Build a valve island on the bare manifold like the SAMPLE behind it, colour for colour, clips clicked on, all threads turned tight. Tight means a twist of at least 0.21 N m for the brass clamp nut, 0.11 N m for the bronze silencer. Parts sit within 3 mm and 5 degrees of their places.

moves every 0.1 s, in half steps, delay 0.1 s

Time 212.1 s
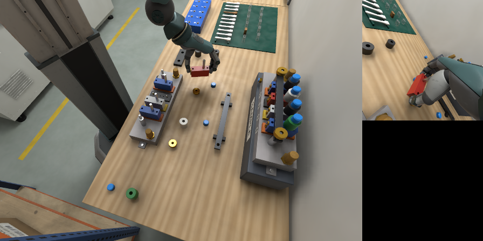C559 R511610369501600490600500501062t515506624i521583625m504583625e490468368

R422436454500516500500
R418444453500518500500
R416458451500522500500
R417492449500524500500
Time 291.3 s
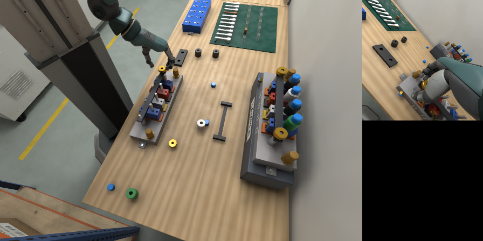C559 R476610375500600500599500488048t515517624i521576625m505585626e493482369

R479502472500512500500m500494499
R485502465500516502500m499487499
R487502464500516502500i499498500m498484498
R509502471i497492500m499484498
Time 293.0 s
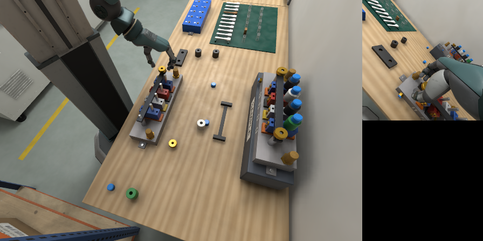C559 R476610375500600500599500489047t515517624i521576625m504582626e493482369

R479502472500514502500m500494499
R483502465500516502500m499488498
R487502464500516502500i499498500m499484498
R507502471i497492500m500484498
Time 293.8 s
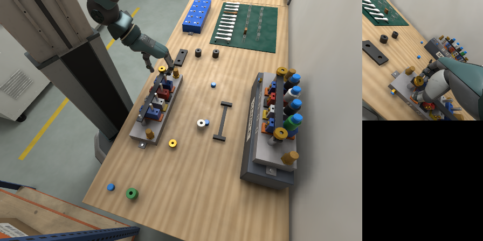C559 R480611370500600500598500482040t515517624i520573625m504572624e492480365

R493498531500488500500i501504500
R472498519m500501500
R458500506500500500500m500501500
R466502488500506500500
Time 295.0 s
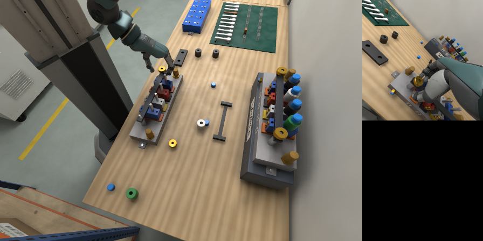C559 R480611370500600500598500482040t515517624i520572625m504572624e492480365

R493500531500488500500i501504501m500503501
R472500519
R458498506500500500500
R466500488500506500500
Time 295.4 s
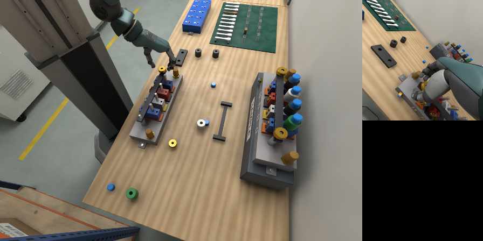C559 R477610375500600500599500489045t515517624i521576626m504579626e493482369

R479502472500512502500
R483502465500516502500m499488498
R487502464500516502500m499484497
R509502471i497492499m500484497
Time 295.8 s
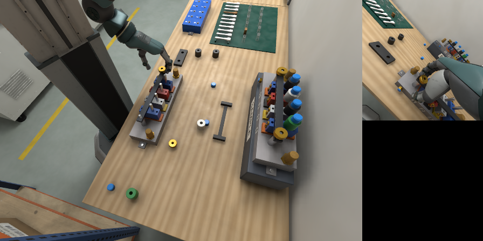C559 R475610371501600500598499481053t515517624i524585626m504584626e492484362

R533500485500502502500i497487499m500488498
R535500510500494500500i498488498m500500501
R524500529500486500500i499495499m500505501
R509500535500486500500i500501500m500506501
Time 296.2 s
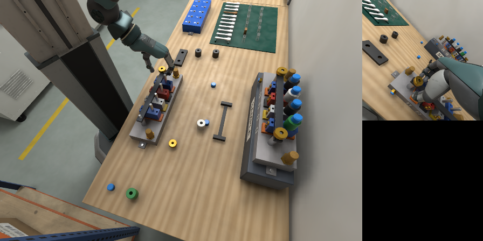C559 R480611371500600500599500484041t515517624i520573624m504573625e492480365

R493498531500488500500i501503501
R471498518i501503501
R458500504500500500500
R466502488500508500500
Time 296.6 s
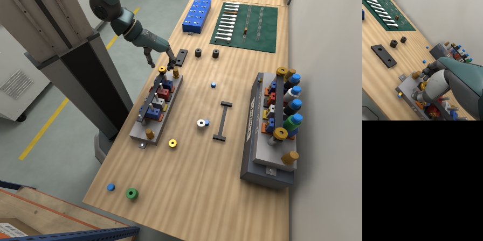C559 R476610375500600500599500489047t515517624i521576625m504582626e493482369

R479502474500512502500m500494499
R483502465500516502500m499488499
R487502464500516502500m499484498
R507502471i497491499m499484497
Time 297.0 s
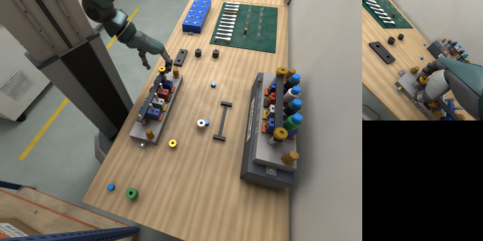C559 R475610371501600500598499481052t515517624i524586626m504583626e492483362

R533502485500502502500i497487499m500489498
R537500509500492500500i498488499m500500501
R524498529500486500500i500496500m500505501
R507500535500486500500i500501500
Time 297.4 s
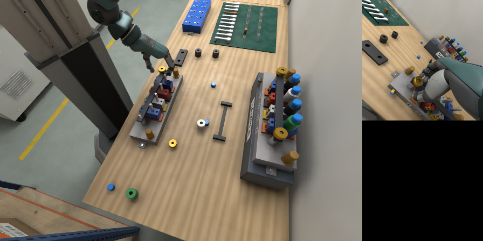C559 R480611370500600500598500482040t515517624i520573625m504571625e492480365

R497500530500488500500i501503500m500503500
R494500518
hold
hold
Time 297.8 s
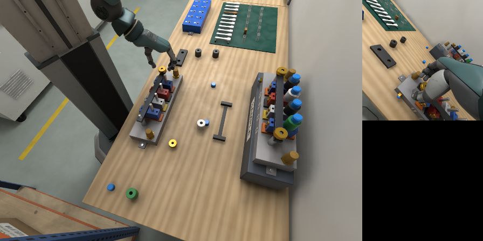C559 R480611375500600500599500489043t515517624i521576625m504575625e493480370

R500500500500500500500
R496500501
R478498501
R460498498500502500500
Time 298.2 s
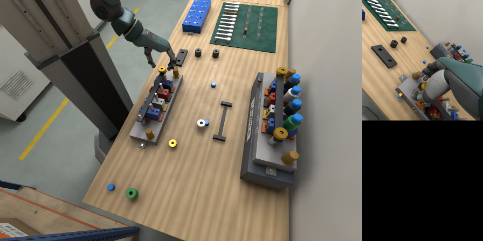C559 R478610375500600500599500489044t515517624i521576625m504576625e493481370

R466500486500508500500
R479502472500514502500
R482502463500516502500i500500501m499488499
R486502462500516502500m499485498
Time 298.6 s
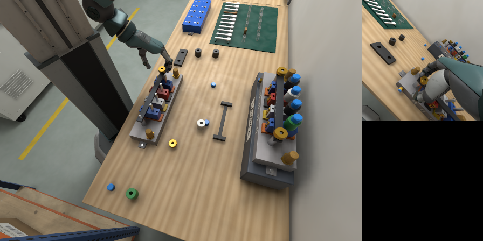C559 R475610370501600500598499481052t515517624i524586626m504582626e493483364

R508502473i497492500m500485498
R534502487500502502500i497487499m500490498
R537502509500492502500i498488499m500501500
R524500529500486500500i499495499m500505501
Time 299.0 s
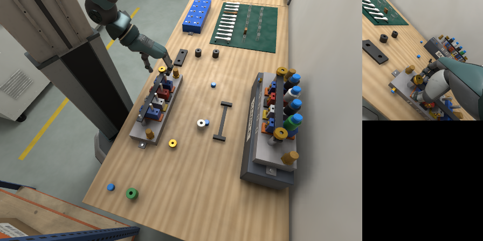C559 R479611369500600501598500480041t515517624i521574625m504571624e492480363

R507498535500486500500i500501500
R493498531500488500500i501503500
R472500519
R458500506500500500500
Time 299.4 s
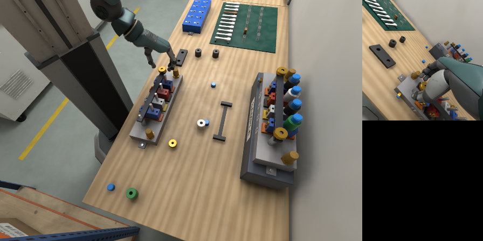C559 R478610375500600500599500489043t515517624i521575625m504576625e493481369

R466500488500506500500
R479502472500512500500
R482502463500516502500m499488498
R486502462500516502500m499484497
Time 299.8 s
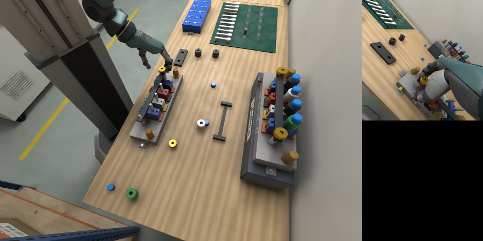C559 R475610370501600500598499481052t515517624i524586625m504583626e493483364

R510502473i497492500m500484497
R534502487500502502500i497487500m501490498
R537500509500494502500i498488500m500501501
R523498527500488500500i500496500m500505502
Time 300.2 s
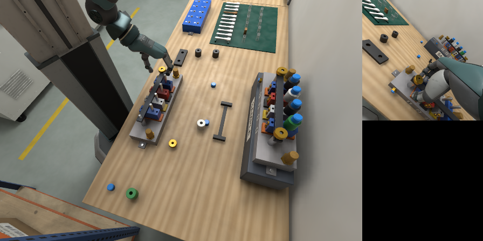C559 R480611369500600500598500481040t515517624i520574625m504570624e492480363

R507498535500486500500i500501500m500506501
R493500531500488500500i501503500
R472500519
R458500506
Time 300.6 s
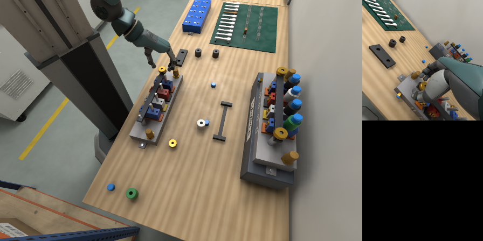C559 R478610375500600500599500488044t515517624i521575625m504576625e493481369

R466500488500506500500
R479502472500512500500m500494499
R483502465500516502500m499488499
R487502464500516502500i499498500m499484499
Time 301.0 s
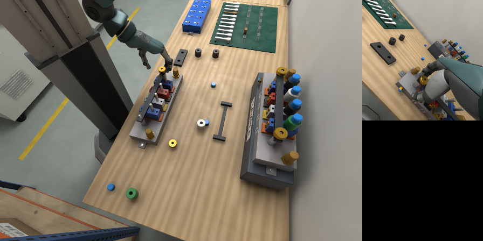C559 R475610371501600500598499483053t515517624i524583626m504586626e493483364

R509502471i497492499m499484498
R533502485500502502500i497487499m500489498
R537500509500494502500i498488499m500501500
R524498529500486500500i499496500m500505501
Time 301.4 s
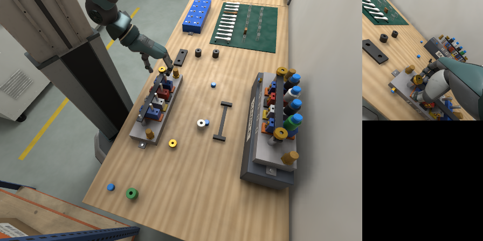C559 R480611369500600501598500481040t515517624i520574625m504570624e492480363

R507498535500486500500i500501500
R493500531500488500500i501503500m500503500
R472500519
R458500506500500500500
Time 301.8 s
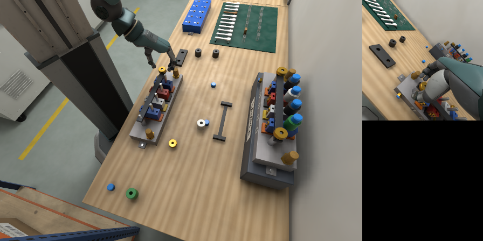C559 R477610375500600500599500489045t515517624i521575625m504579625e493481369

R466500488500508500500
R479502472500512500500
R483502465500516500500m499488499
R487502464500516502500i499498500m499485498
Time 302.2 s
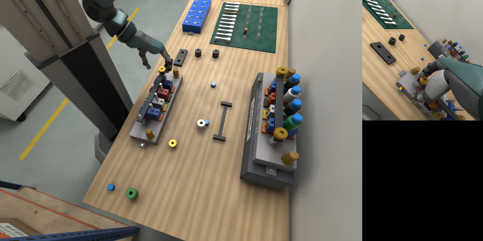C559 R475610371501600500598499481052t515517624i524585625m504583626e493484364

R509502471i497492500m500485498
R533500485500502502500i497487500m500490498
R537500509500492500500i498488499m500501500
R524500529500486500500i500496500m500505501
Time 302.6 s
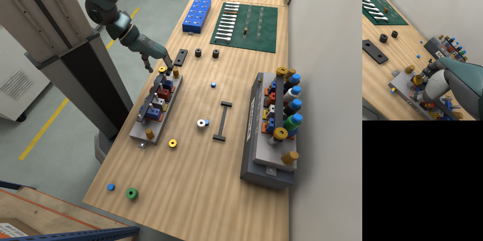C559 R480611370500600500598500482041t515517624i520573625m504572624e492480363

R507500535500486500500i501501500
R496498532500488500500i501503500
R494500518
R498500507
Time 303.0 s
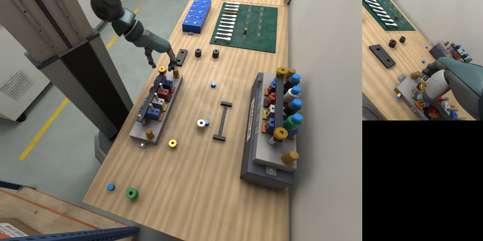C559 R480611375500600500599500489043t515517624i521575625m504576625e493480370

R500500502500500500500
hold
R496500501
R477500500
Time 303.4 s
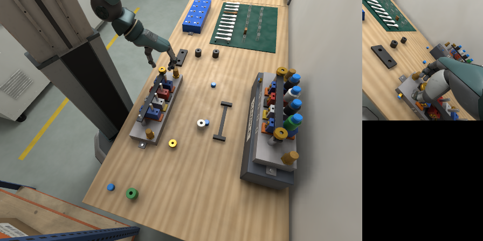C559 R480611375500600500599500489044t515517624i521576625m504576625e493480370

R460500498500502500500
R466500486500508500500
R479500472500514502500m500494499
R484502463500516502500m499488498
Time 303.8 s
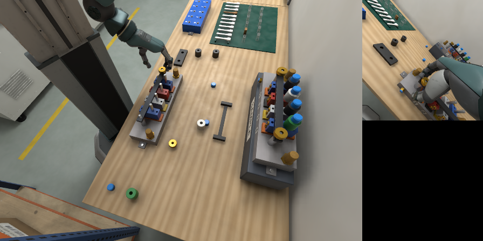C559 R475610373501600500599499485050t515517624i522578625m505587627e493483366

R486502462500516502500i499498500m499485498
R508502473i497492500m500485497
R534500487500502502500i497487500
R537500509500492500500i498488499m500501500
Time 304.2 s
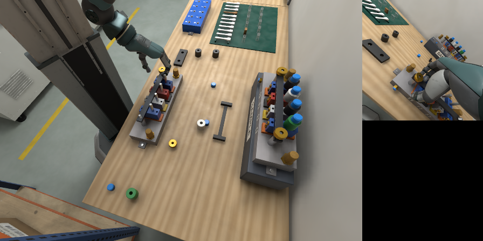C559 R478610368500600501598500479042t515517624i521577626m504571624e492481361

R524500529500486500500i500495499m500505501
R507500535500486500500i501501500
R493498531500488500500i501503501m500502501
R472500519i500503501m500501501
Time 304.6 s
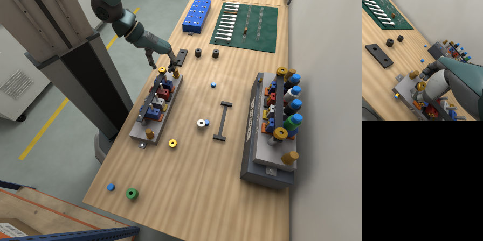C559 R480610374500600500599500488043t515517624i521574625m504576625e493480369

R458500506500500500500
R466500488500508500500
R479502472500512502500m500494499
R484502463500516502500m498488498
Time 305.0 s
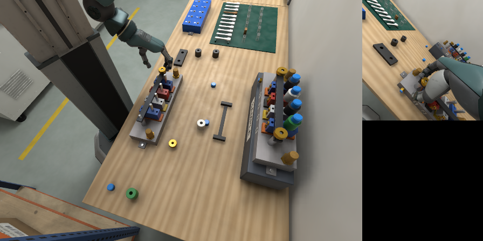C559 R475610373501600500599499484051t515517624i523579626m506587627e493483366

R488502462500516502500m498484497
R509502469m498483497
R532500482500502502500i496489499m500488498
R534500506500494500500i497488498m500497500
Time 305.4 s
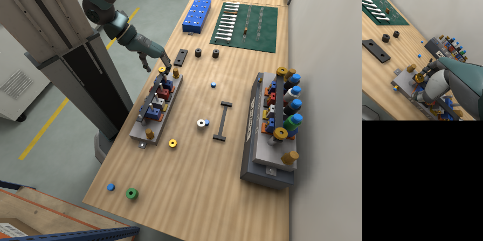C559 R478611368500600500598500479042t515517624i521578626m504571624e492481362

R523500527500488500500i500496499m500504501
R508500533500486500500i501501500m500506501
R493498531500488500500i501503501
R472498519
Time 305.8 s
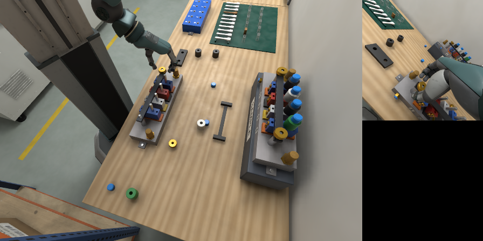C559 R480610374500600500599500488043t515517624i521575625m504575625e493480369

R458500506500500500500
R466500488500508500500
R479502474500512502500
R486502479500510502500m499488499
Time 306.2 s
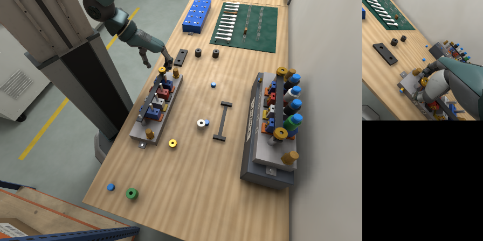C559 R475610373500600500599500484050t515517624i523577626m505588626e493483366

Rm499484498
Rm500482498
Rm500480497
Ri497498499m500478496
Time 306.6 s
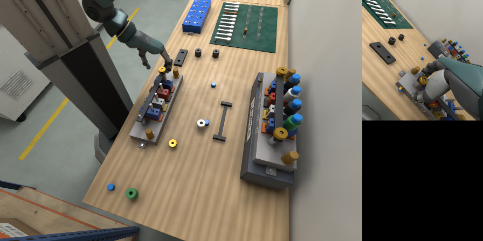C559 R475610373501600500599499484049t515517624i523576625m504586627e493483366

Rm500477495
Ri496499499m500475494
Ri496499500m500474494
R487500491t500502500i497499500m500488497
R502500491500502502500t501509499i498495500m500493498
R517498494500500502500t502524495i498485497m500489497
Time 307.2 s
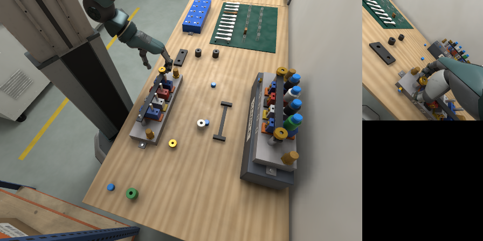C559 R476610373500600500599500485045t515520624i523574625m504585626e493483366

R523480494t504536488i498477494m500485497
R523456492t499491501i499506501m500493500
R524448471500510500500t498479505i499515503
R531456443500520500500i500515503
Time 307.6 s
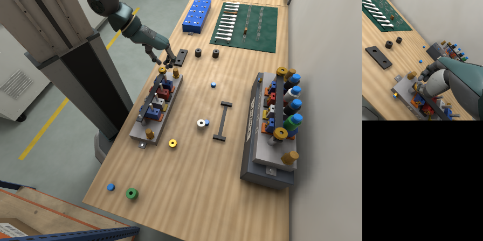C559 R482602369500600501598500481035t515524624i521574626m504574625e491471365

R540468422500526500500i500504500m500501500
R544478411500526500500m500501500
R542492403500526500500
R535506401500526500500
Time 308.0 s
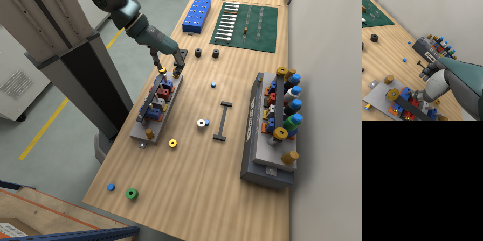C559 R491599351500600501593501462041t515519625i521575625m504575625e484461351

R530522400500524500500
R523536401500524500500
R514544402498522500500
R505548404498522500500
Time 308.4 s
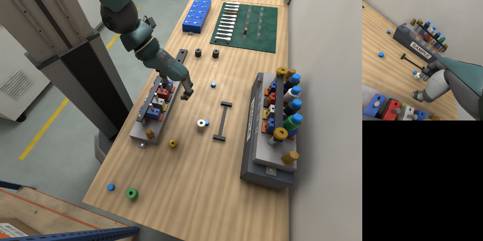C559 R495607331499600501585501448041t515519625i521575625m504575625e479465338

R497550406500522498500
R489552408500522498500
R478552413498522500500
R472552422498520500500
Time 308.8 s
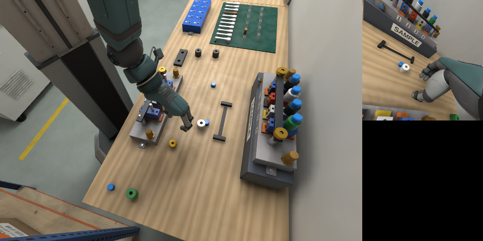C559 R493617315500600501577501436041t515519625i521575625m504575625e474476326

R478546446498514500500
R486538470
R493522489
R497508497500502500500
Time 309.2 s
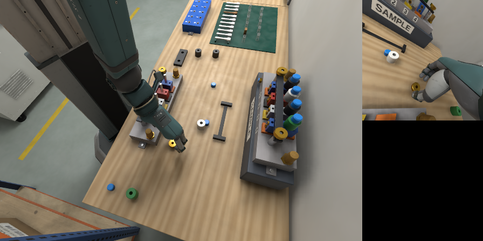C559 R490624307500600500573501431041t515519625i521575625m504575625e471484320

hold
hold
hold
R500510500
R498520500498498500500
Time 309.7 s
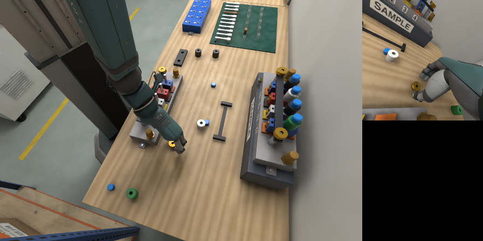C559 R490625307500600501572501431041t515519625i521575625m504575625e471484320

R498526500
R500522500
R500512500
R500504500
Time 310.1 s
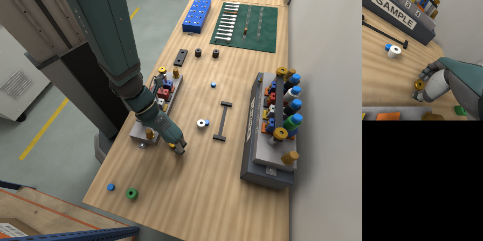C559 R490630307500600500573500431041t515519625i521575625m504575625e471489320

hold
hold
Rt500506500i500496500m500496500
hold
Ri500496500m500496500
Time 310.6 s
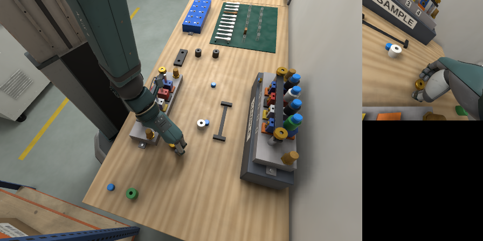C559 R490630307500600500573500431037t515521625i521573625m504573625e471489320

Rt500505500i500496500m500496500
Rt500505500i500496500m500496500
Rt500505500i500496500m500496500
Rt500505499i500496500m500496500
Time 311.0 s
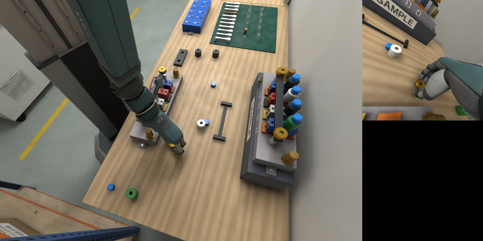C559 R490630307500600500573500431027t515526625i521568625m504568625e471489320

Rt500506499i500496500m500496500
Rt500501500i500501500m500496500
Rt501502500i500498500m501500500
Rt501508498i500494499m500499499
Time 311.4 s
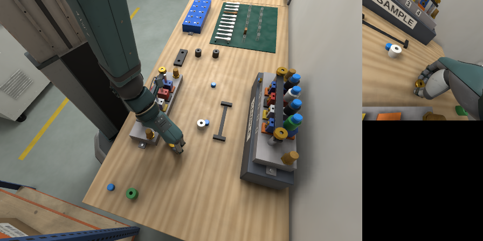C559 R490630307500600500573500431023t515528625i521567625m504565625e471489320

Rt501514496i500491497m500497498
Rt501511497i500493498m500497499
Rt501512497i499492498m500496499
hold
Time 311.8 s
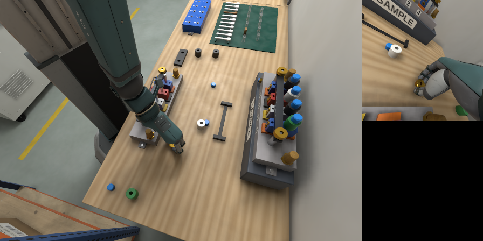C559 R490630307500600500573500431020t515530624i521565625m504565625e471489320

hold
Rt501512497
R500498500t501513497
R498482500i500491498
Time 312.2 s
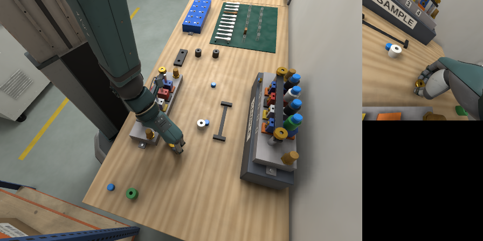C559 R490629307500600500573500431020t515530624i521565625m504564625e471489320

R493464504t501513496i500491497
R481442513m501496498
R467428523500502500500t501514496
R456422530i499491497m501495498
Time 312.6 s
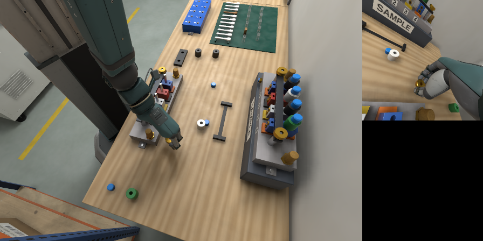C559 R485617310500600500572500431020t515530624i521564625m504566625e470478320

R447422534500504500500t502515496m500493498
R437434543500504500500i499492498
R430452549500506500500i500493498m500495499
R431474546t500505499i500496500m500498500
